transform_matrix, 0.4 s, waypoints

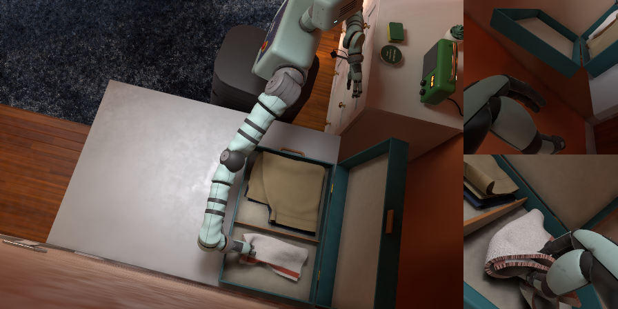R 173 -765 42, 31 2 -95, 95 7 31, 4, tips 15 34 103, 21 49 105, 4 51 105. L 369 -28 145, 23 -42 -88, -43 77 -47, 45, tips 13 -10 104, 18 -68 105, 3 -68 105. Base. Camera 62 -915 1495, -5 32 -95, 94 33 7
right matrix: -0.075 0.948 0.309 0.173 0.997 0.072 0.021 -0.765 -0.003 0.310 -0.951 0.042; gripper: 0.004; thumb: 0.015 0.034 0.103; index: 0.021 0.049 0.105; middle: 0.004 0.051 0.105
left matrix: -0.873 -0.433 0.226 0.369 -0.489 0.767 -0.416 -0.028 0.006 -0.473 -0.881 0.145; gripper: 0.045; thumb: 0.013 -0.010 0.104; index: 0.018 -0.068 0.105; middle: 0.003 -0.068 0.105
base: 0.000 0.000 0.000

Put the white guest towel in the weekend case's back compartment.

right matrix: -0.075 0.947 0.311 0.171 0.997 0.072 0.021 -0.766 -0.002 0.312 -0.950 0.042; gripper: 0.021; thumb: 0.012 0.021 0.105; index: 0.017 0.055 0.105; middle: 0.003 0.055 0.105
left matrix: -0.872 -0.433 0.227 0.369 -0.489 0.767 -0.416 -0.028 0.007 -0.474 -0.880 0.146; thumb: 0.013 -0.011 0.104; index: 0.018 -0.069 0.106; middle: 0.003 -0.069 0.106
